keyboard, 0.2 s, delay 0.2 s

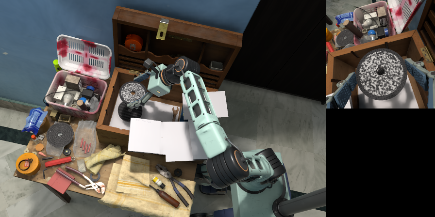R 1 1034 581, -60 80 9, 17 2 99, 109. Camera 1240, 10 89 44, 99 -11 0

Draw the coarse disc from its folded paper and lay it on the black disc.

> a1 f48 x10
